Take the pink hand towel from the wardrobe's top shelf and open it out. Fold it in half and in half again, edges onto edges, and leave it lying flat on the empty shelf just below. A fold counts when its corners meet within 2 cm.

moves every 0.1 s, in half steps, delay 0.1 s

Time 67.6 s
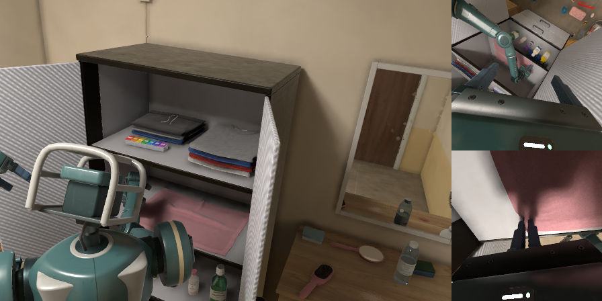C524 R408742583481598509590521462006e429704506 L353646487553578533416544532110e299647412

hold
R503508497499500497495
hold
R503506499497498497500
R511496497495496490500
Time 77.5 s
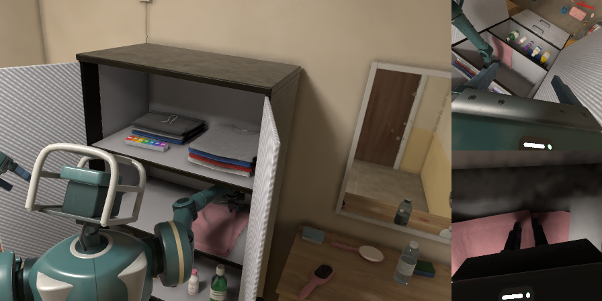C524 R527741610516592536598490481018e474690530 L353646487553578533416544532110e299647412

R493506502497500491493
R491508501497500491500
R494508500497500491497
R491508501
R493508502497502497497
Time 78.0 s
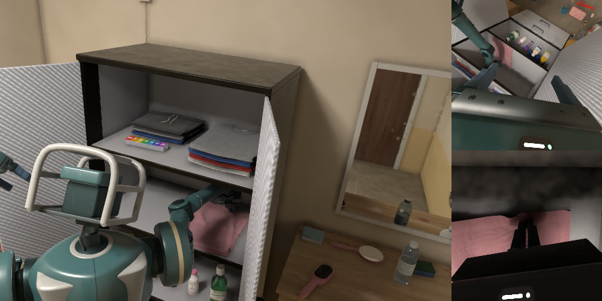C524 R526741611523591534597483481006e471691530 L353646487553578533416544532110e299647412

R494508500498500499500
R496508501497500501504
hold
R498508499499500502495
hold
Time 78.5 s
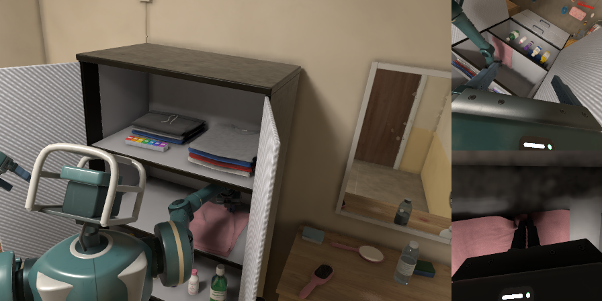C524 R525741611523591534597483481004e471691530 L353646487553578533416544532110e299647412

R498508499
R498508499498500499500
hold
hold
R498506499499500502500
R499494496503502503500
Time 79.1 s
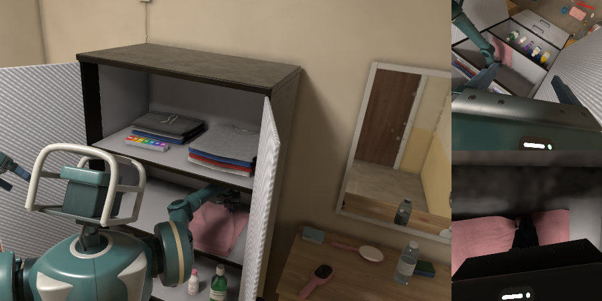C524 R525741611523591534597483481004e471691530 L353646487553578533416544532110e299647412

R499478489511502505500
R500460485516502509500
R501446482520504510500
R503444482520504510500
R503446482520504510500
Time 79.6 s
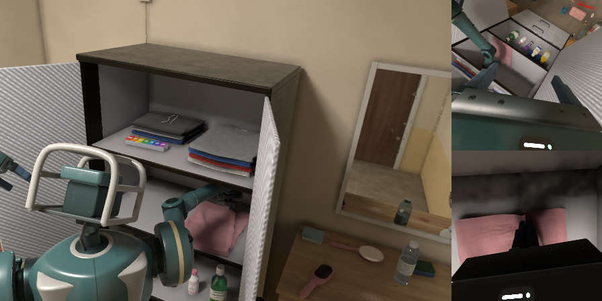C524 R525732608518587545597492477003e462688529 L353646487553578533416544532110e299647412

R504458487517502507500
R500470492511502505500
R501486496505502504500
hold
hold
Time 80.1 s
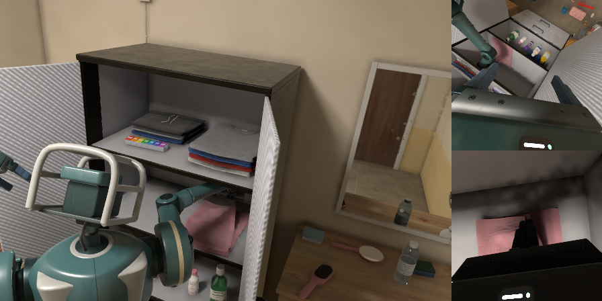C524 R526723605514583554597500475003e459685529 L353646487553578533416544532110e299647412

hold
hold
R518502495500502500500
R539502489500504500500
R557504486500508500500
R561506485500508500500
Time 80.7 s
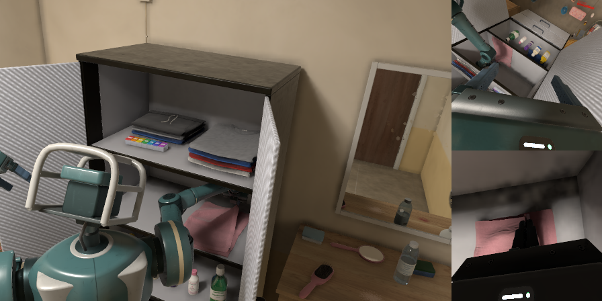C524 R534724603516583553596500471003e464685530 L353646487553578533416544532110e299647412

R559514491497508501500
R551526497493508502500
R536536505491506503500
R522542511488504505500
R516544515486504506500
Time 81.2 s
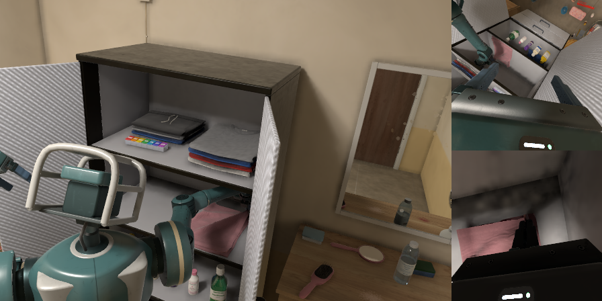C524 R544732604516588545594500466003e476686531 L353646487553578533416544532110e299647412

R514544517486504506510
R513534512488502505505
R510524507493500502510
R508512502497500501500
R507504498500500500525
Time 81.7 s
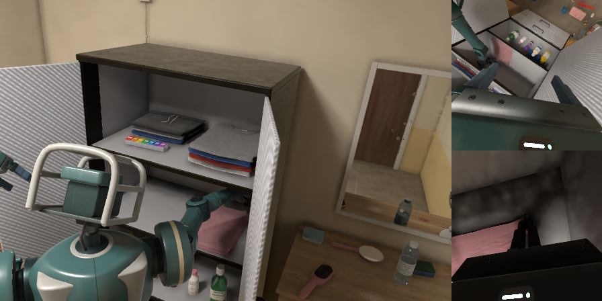C524 R547739606514591538594500465016e488687530 L353646487553578533416544532110e299647412

R508500496
R508496496500500500514
R502480492
R494460486500502500505
R481454467497514501500
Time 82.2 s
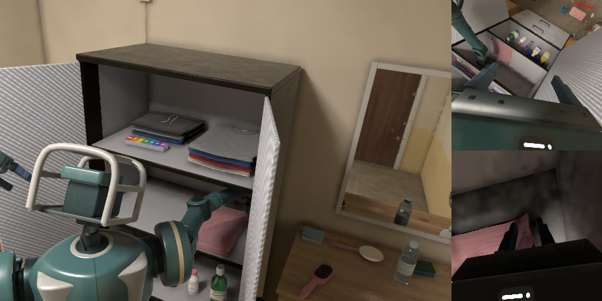C524 R548734603515591538593500463044e486686531 L353646487553578533416544532110e299647412

R468460442494532505500
R453478416491552510500
R440494396488568513500e394514490
R435504386486576512500e395520480
R433506383486580512500
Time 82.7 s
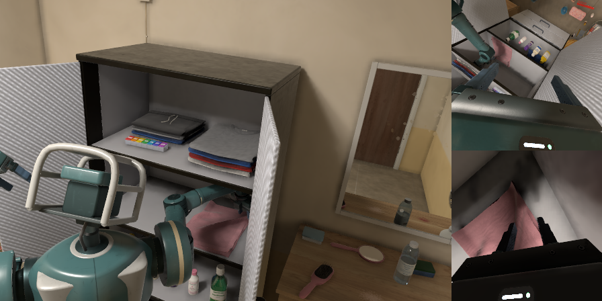C524 R534730579523595520561502421044e461687529 L353646487553578533416544532110e299647412

R436506382488582513500
R440506381490582512500
R445508380495582511500
R449508382497582510500
R454508392498574508500
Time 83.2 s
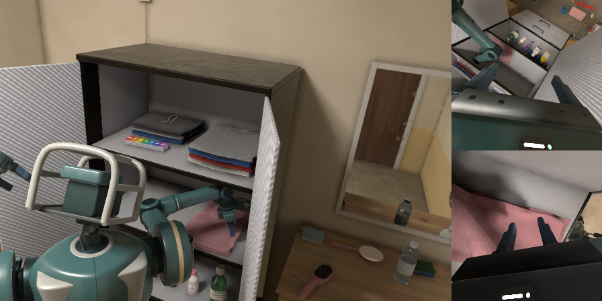C524 R521731552521598502500502400044e441688521 L353646487553578533416544532110e299647412

R459508404496566507500
R469506430496548505500
R481504454497532503500
R493504477497516501500
R499502491
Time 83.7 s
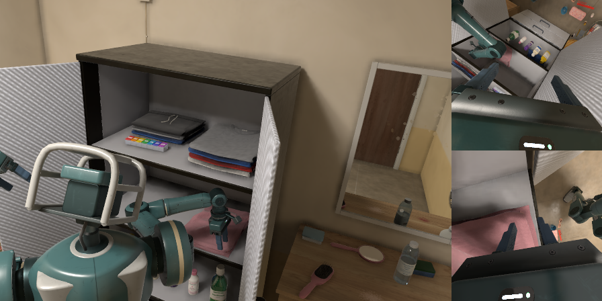C524 R514732535516598493462500408044e434688517 L353646487553578533416544532110e299647412

hold
hold
R500498521504490501500
R498496546506476500500
R496494574511460499500
R494494594513448498500
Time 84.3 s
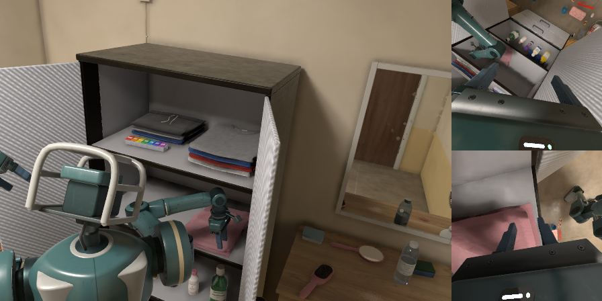C524 R514731541517599498472503404044e435687518 L353646487553578533416544532110e299647412

R490492614518436497500
R488490622518430497500
R482488626517430493500
R478490625516430488500
R469492622514430481500
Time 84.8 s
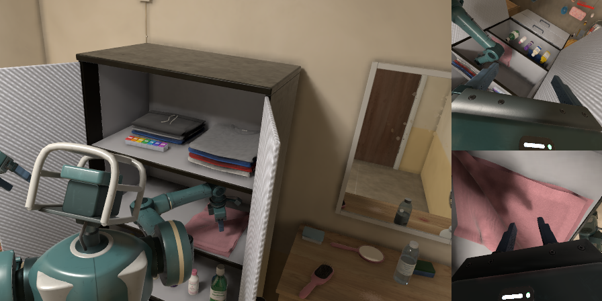C524 R510729572515597521531516406044e440686521 L353646487553578533416544532110e299647412

R462492616511434476500
R456492614509436471500
R456494608509440469500
R457494600509446471500
R463494585508452475500
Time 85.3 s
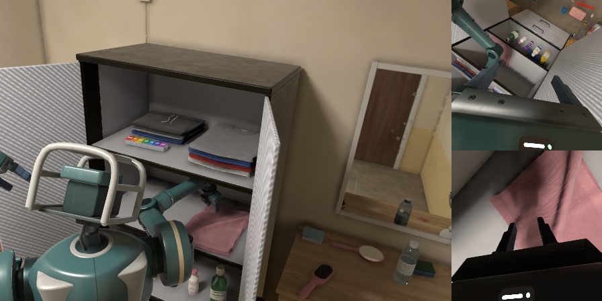C524 R499727601519591538580509441044e443688522 L353646487553578533416544532110e299647412

R472496563505464483500
R481498540505478489500
R492498520504490495500
hold
hold
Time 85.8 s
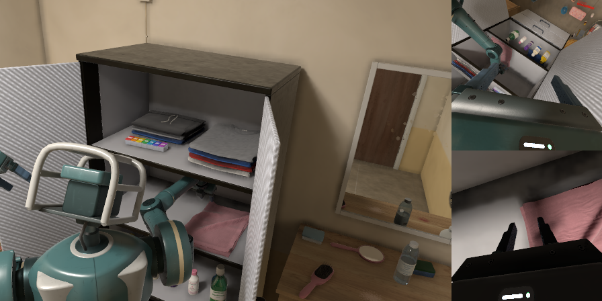C524 R494727613519587546592500461044e446688524 L353646487553578533416544532110e299647412

R500500500
R499504502
R503516509
R510532516498498499500
R512544521496498501500
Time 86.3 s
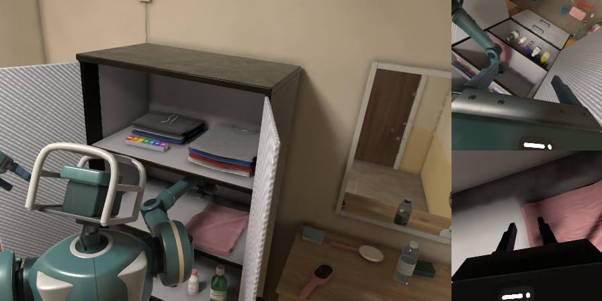C524 R495730615519587545592500461044e448689525 L353646487553578533416544532110e299647412

R511548520
R507538513
R503528505500500500491
R499514502
hold
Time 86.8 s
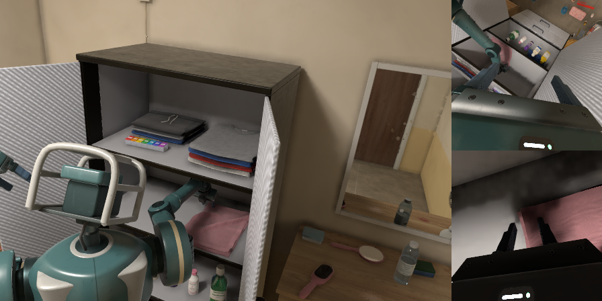C524 R496739618518588544592500462035e454692526 L353646487553578533416544532110e299647412

hold
R501500498500500500493
hold
R500500500500500500493
hold
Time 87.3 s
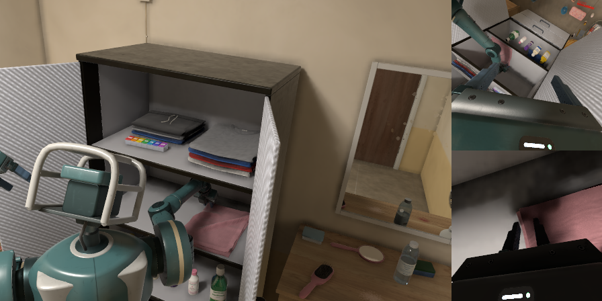C524 R496739618518588544592500462021e454692526 L353646487553578533416544532110e299647412

R500500500500500500493
hold
R500500500500500500495
hold
hold
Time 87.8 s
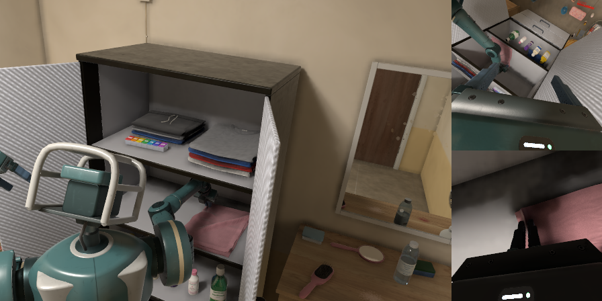C524 R496739618518588544592500462007e454692526 L353646487553578533416544532110e299647412

hold
R500500500500500500495
hold
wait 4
R500496500
R498482506499500491500
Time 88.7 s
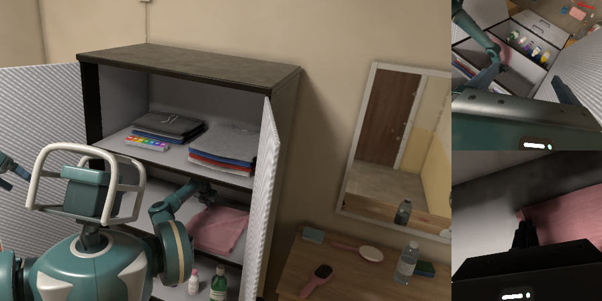C524 R496738618519588544592499462004e454692526 L353646487553578533416544532110e299647412

R496468513500500481500
R490474520499500468500
R485488522496498459500
R486510519495498463500
R492524512497498476510
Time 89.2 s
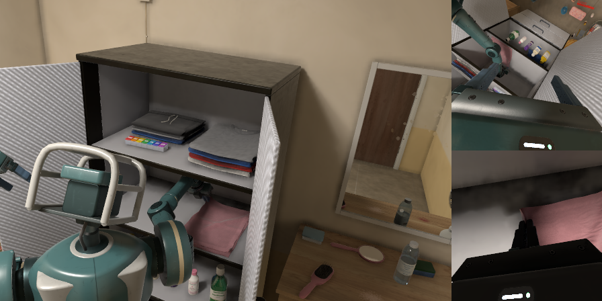C524 R494735622541581542589474463004e454693526 L353646487553578533416544532110e299647412

R494522506499500489506
R490512505502500501514
R488504505502500507500
R488502505503500509523
R487498507504500508500
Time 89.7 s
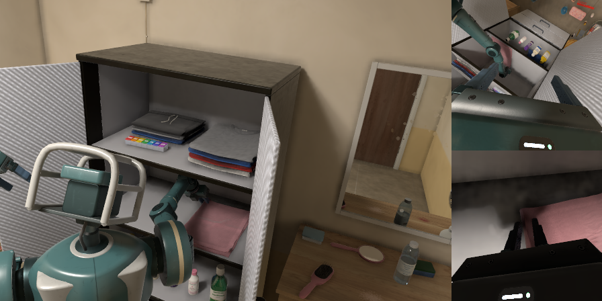C524 R491738624541580543589474463036e455693526 L353646487553578533416544532110e299647412

R486496504504500508511
R487488502505500512500
R488478498507500517503
R489464488509500524500
R490452478510500528500
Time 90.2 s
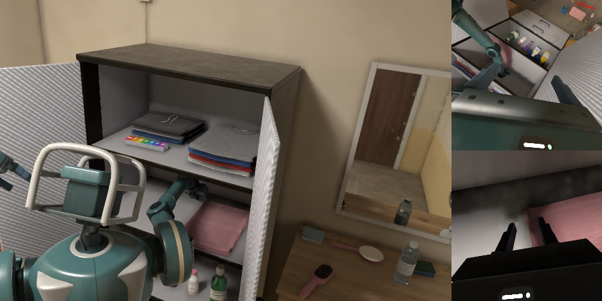C524 R488732623529583549592491461046e451691525 L353646487553578533416544532110e299647412

R509456459507500523500
R525470445503500511500
R529486448501500504500
R521494465
R512498483
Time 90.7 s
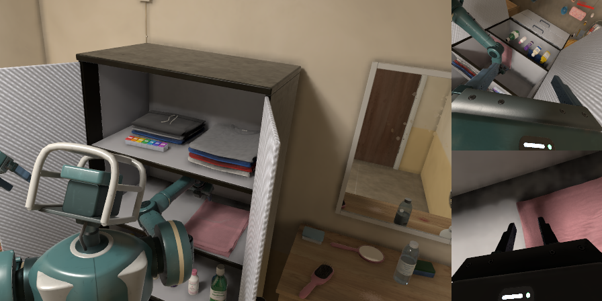C524 R493726612521583551592500461046e441690521 L353646487553578533416544532110e299647412

R504500495498500499500
R500500500
hold
R501500496500502500500
R505502483499510504500
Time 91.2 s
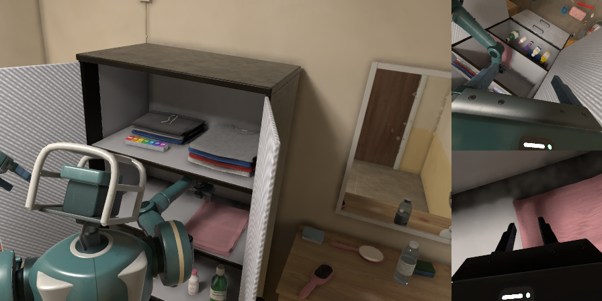C524 R493726611521584550592500461046e441690521 L353646487553578533416544532110e299647412

R512504462497520510497e488508492
R521506433495536515500
R527510412492548520500
R529512394490558524500
R532512382490564526500
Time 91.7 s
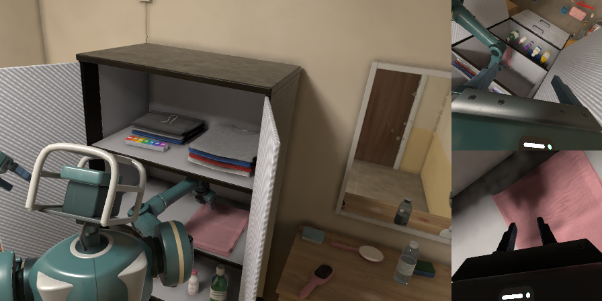C524 R499728590524590537569511428043e435691517 L353646487553578533416544532110e299647412

R533512378488566526500
R535512379489568524500
R534512383488568519500
R533510385486568517500
R533508387488570513500
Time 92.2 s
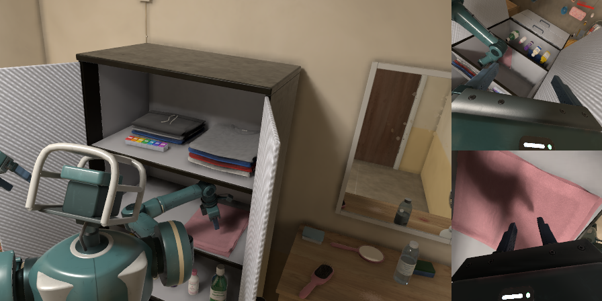C524 R508731559522597513513511401043e432689515 L353646487553578533416544532110e299647412

R535508387486570510500
R530508396486564510500
R526506410489554509500
R518504434491540508500
R513502458492526504500
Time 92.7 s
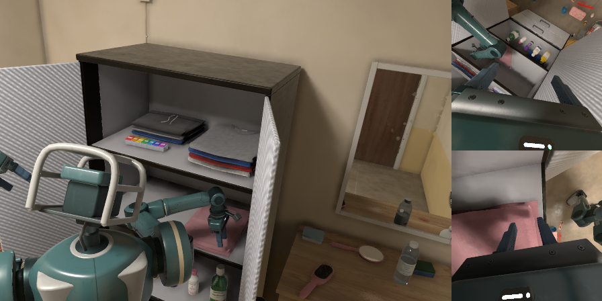C524 R515732538517598496467502406043e434689517 L353646487553578533416544532110e299647412

R506502481495514503500
hold
R500500500500500500500
hold
R500502500503500499497
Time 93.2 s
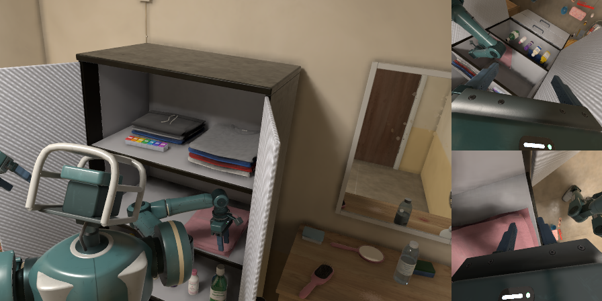C524 R515732535516598493461500408043e435689518 L353646487553578533416544532110e299647412

R502516501510500495500
R504532501519500491500
R506540502524498489500
R506540502522498490500
R504534499514500494500
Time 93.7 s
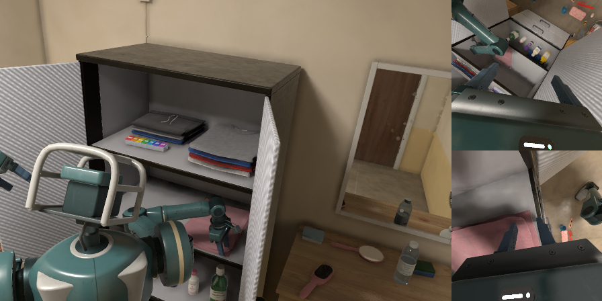C524 R516740536522597508463516409040e431694513 L353646487553578533416544532110e299647412

R503526499507500498492
R501520503503500499500
R504520508503500499488
R506518514505500497500
R510516522508500496492
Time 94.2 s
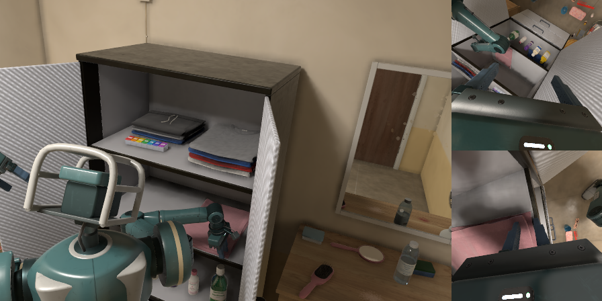C524 R516741535524596512462520410022e431695512 L352646487553578534416544532110e299647412

R511516524
R509514518498500499496
R509514518476498511500
R507510513450498520495
R505508510437498527500
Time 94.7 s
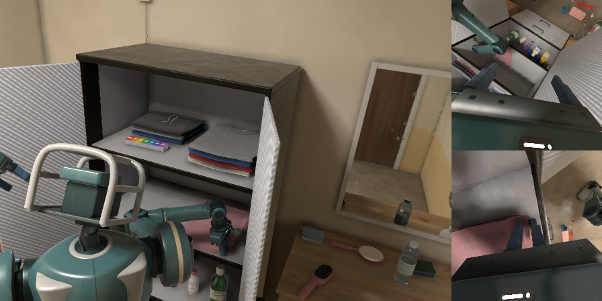C524 R517741538516599495462502408015e437693518 L353646487553578534416544532110e299647412

R504508508437500527494
R504512508459500517500
R503514505
R503516503502500501495
R503518505508500496500
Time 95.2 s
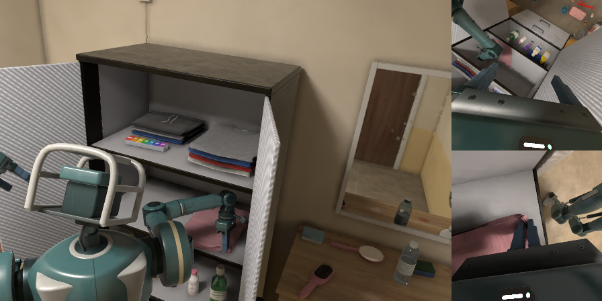C524 R518740539506595468463473411004e448692524 L353646487553578534416544532110e299647412

R501516503505500497500
R501514503504500499500
R501506509511498497500
R500494519519494493500
R496478532528486492500
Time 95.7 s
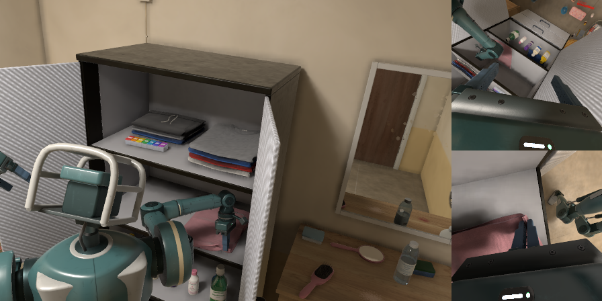C524 R518740541509597477464482408005e445691523 L353646487553578533416544532110e299647412

R490464545531480493500
R483462555527472502500
R478472556514466509500
R481482547507470511500
R486488531503480509500
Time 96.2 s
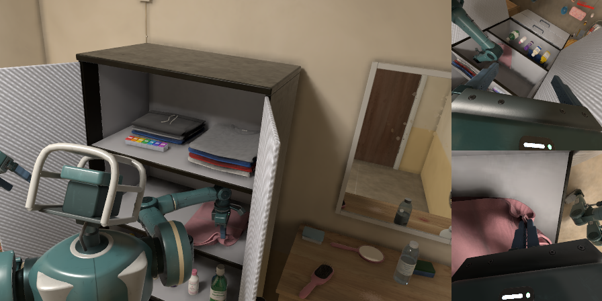C524 R514732554508600498489499401004e442685522 L353646487553578533416544532110e299647412

R491494516501490504500
R496498505499496502500
R500500500
hold
hold
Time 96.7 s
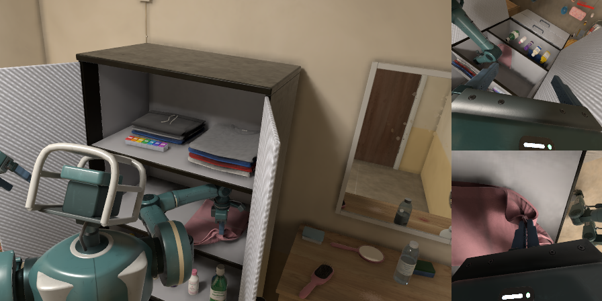C524 R513732556507600498492498400004e443683523 L353646487553578533416544532110e299647412

hold
R490500518504488499500
R482500538508472500500
R471500560512456502500
R466500575516448501500
R472500583517452499500
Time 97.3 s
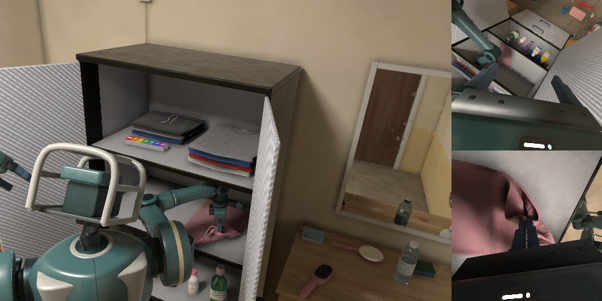C524 R508732565505600505515504401004e442683523 L353646487553578533416544532110e299647412

R483498583515462498500
R496498566511476497500
R506498550509486497500
R515496553511494497500
R526492566516500496500
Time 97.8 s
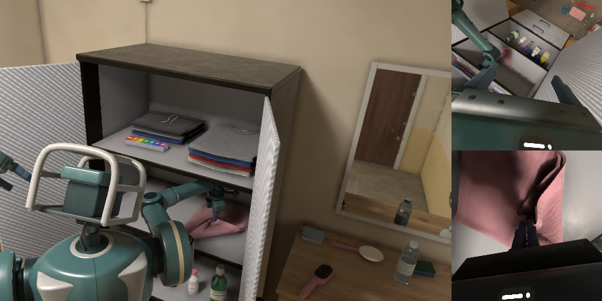C524 R507731584505598518540515409004e447682525 L353646487553578533416544532110e299647412

R544490574519512493500
R559486573521524492500
R575486563521534494500
R585488551519542493500
R590494534514546496500
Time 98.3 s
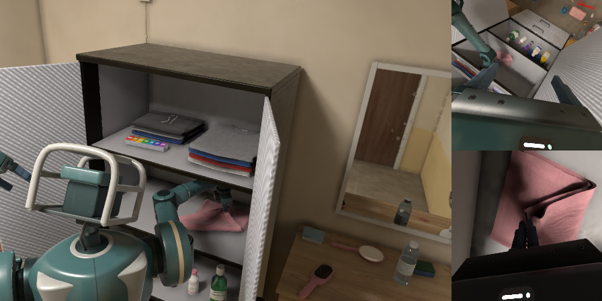C524 R522728601516594531520528406004e462681530 L353646487553578533416544532110e299647412

R588500519509548497500
R569502509505538497500
R543500503503526499500
R522498503503514499500
R508500500
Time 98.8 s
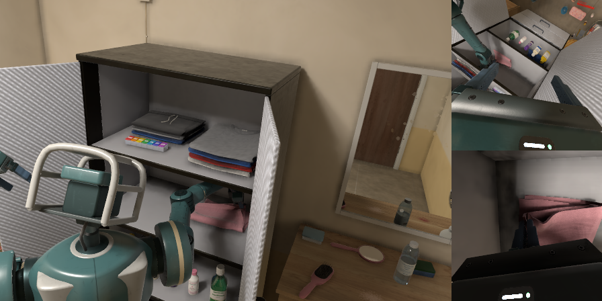C524 R538728605527592530493532406004e474681532 L353646487553578533416544532110e299647412

R500502500500502500500
hold
R500500500
hold
R502500501500502500500
R513504504504512499500
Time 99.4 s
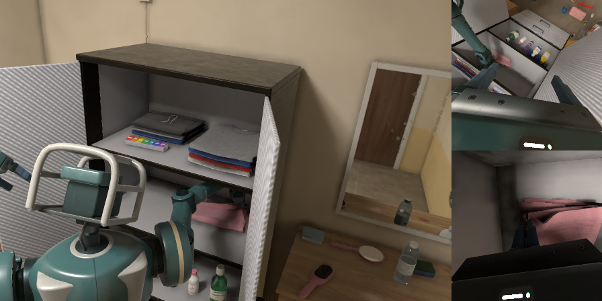C524 R538728605528592529493532406004e474682532 L353646487553578533416544532110e299647412

R527512508509524499500
R534522511509530499500
R534528511509528499509
R524528510507518498500
R515526507503506499511
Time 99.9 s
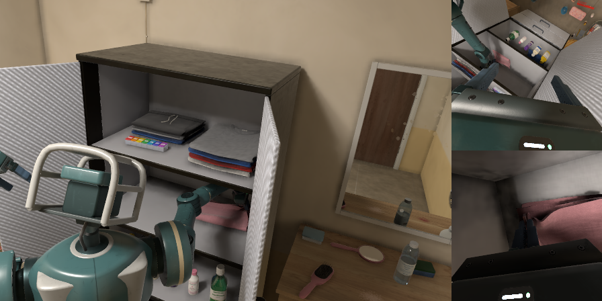C524 R545733607535589529474539411005e481685531 L353646487553578533416544532110e299647412

R508512507500500500500
R506498508500500500510
R504482508
R500474506
R499470504
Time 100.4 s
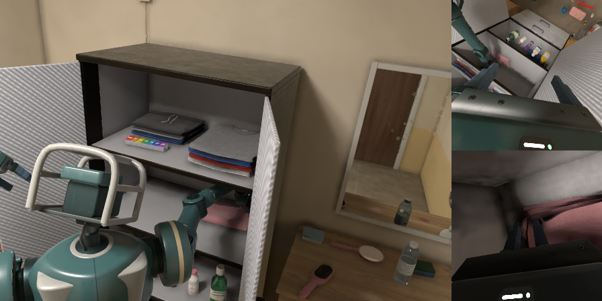C524 R547733609536589529473539412024e485684531 L353646487553578533416544532110e299647412

R499470502
R499480502
R500492500
hold
hold
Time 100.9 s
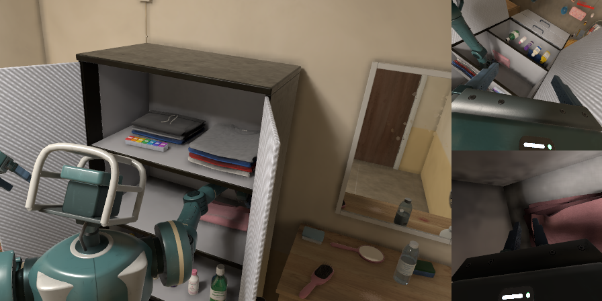C524 R546728609536589529473539412024e484681531 L353646487553578533416544532110e299647412

R483500501498488499505
R461500503497474497510
R434498505495456494500
R415496503494440494506
R403496503492432491500
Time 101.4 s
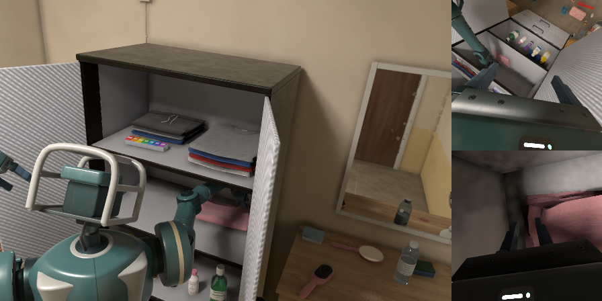C524 R537728610530589534496537407039e472682531 L353646487553578533416544532110e299647412

R396498506489426488504e426506488
R396500512489426482500
R401500516488426477500
R404500519487428475500
R412500521488430471500
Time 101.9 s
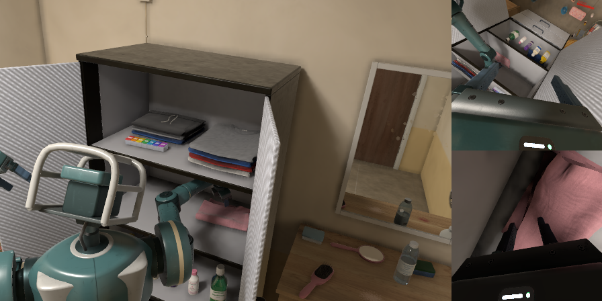C524 R508727613517590541564521426044e456683528 L353646487553578533416544532110e299647412

R420502521490436472500
R431502519491446474500
R452502514493462481500
R467500511495474488500
R486500506
